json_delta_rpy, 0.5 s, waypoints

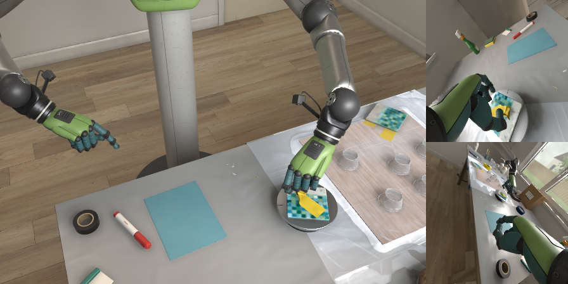R 544 -211 885, 6 15 -99, 27 95 16, 0, tips 32 78 95, 28 110 122, 5 40 64, -10 37 59, -22 37 54. L 680 292 841, 2 -2 -100, -66 75 -3, 26, tips 16 -19 107, 16 -75 108, 7 -44 75, -10 -40 66, -21 -39 59. Camera 1290 41 1598, -72 5 -69, 9 100 -2

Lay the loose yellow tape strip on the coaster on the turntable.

{"right": {"position": {"x": 0.2, "y": 0.1, "z": -0.1}, "rotation": {"roll": 0.2, "pitch": -0.1, "yaw": 0.0}, "thumb": {"thumb_x": 1.3, "thumb_y": 0.9, "thumb_z": -0.3}, "index": {"index_x": -0.1, "index_y": 0.0, "index_z": 0.0}, "middle": {"middle_x": 0.0, "middle_y": 0.0, "middle_z": -0.1}, "ring": {"ring_x": -0.1, "ring_y": -0.2, "ring_z": 0.1}, "little": {"little_x": 0.2, "little_y": 0.0, "little_z": 0.0}}, "left": {"position": {"x": -27.9, "y": 6.3, "z": 45.0}, "rotation": {"roll": 0.2, "pitch": -0.1, "yaw": -0.6}, "grip": 0.41, "thumb": {"thumb_x": -1.0, "thumb_y": 8.8, "thumb_z": 8.5}, "index": {"index_x": -1.0, "index_y": -7.6, "index_z": 7.5}, "middle": {"middle_x": 0.0, "middle_y": 0.0, "middle_z": 0.1}, "little": {"little_x": 0.4, "little_y": -0.4, "little_z": -1.5}}}
